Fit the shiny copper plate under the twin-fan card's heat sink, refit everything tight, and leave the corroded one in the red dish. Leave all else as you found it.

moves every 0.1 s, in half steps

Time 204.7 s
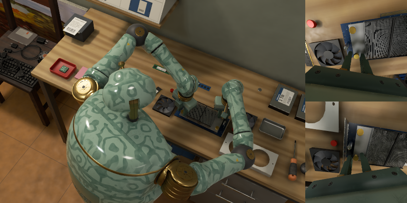C556 R590848462500600500401500513025e592802390 L544846469500600500566500425025e491758504

R500500500500500500500 L500498498500500500500
hold
hold
R498498500500550500485 L498500500500550500485
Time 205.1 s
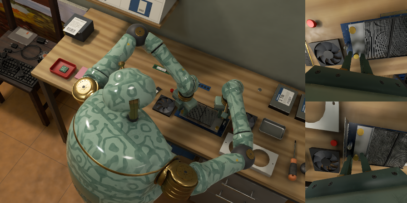C556 R590848462500600500401500513025e592802390 L544846469500600500566500425025e491758504

R498498500500600500500 L500500500500600500500
R498498500500616500500 L500500500498618500500
R498498500502618500500e504488498 L500500498498620498500e492530510
R498498500502618500500 L500500498498618498500
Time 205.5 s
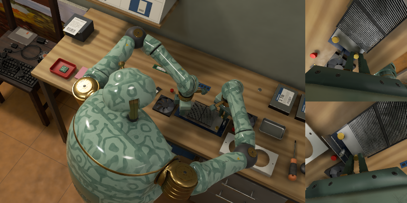C556 R590848462500600500441500581015e594799389 L544846469500600500490500400015e489765507

R498498500500620502500 L500500498498618500500
R498498500500618502500 L500500498498618500500
R498498500500620500500 L500500498498620498500
R498498500500620500500 L500498496498620498500
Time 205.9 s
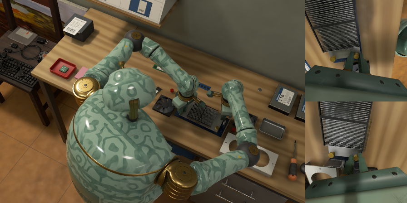C556 R590848462500600500526500597015e595794389 L544846469500600500417500445015e487772508

R498498500500620500500 L500498496498620498500
R498498500502620500500 L500498496498620498500
R498498500502620500500 L502498498498620500500
R498498500500618502500 L500498498498618500500
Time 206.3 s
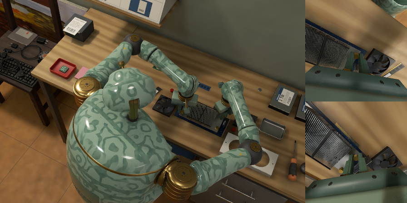C556 R590848462501600500592500540015e596790389 L544846469499600500405499531015e486778509

R498498500500620502500 L500498498498620498500
R496498500502618500500 L500498498498618498500
R496498500502620500500 L500498498498620498500
R496498498500618502500 L500498498498618498500
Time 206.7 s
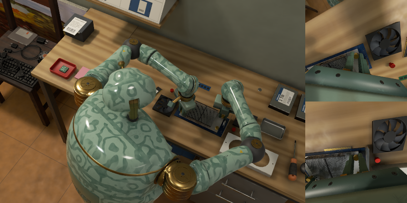C556 R590848462501600500588499452015e597785390 L544846469499600501465499594015e485785509

R496498498500610502500 L502498498498610498500
R496498500500568502500 L502498498498568498500
L500498498500524498500
R496498500500504500500
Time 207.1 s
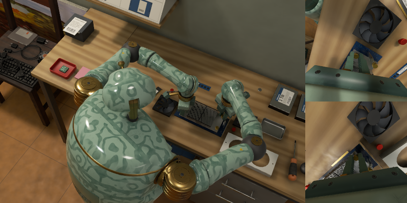C556 R590848462500600500552500415015e597783390 L544847469500600500518500598015e484789508

hold
hold
R498498500500500500500
hold
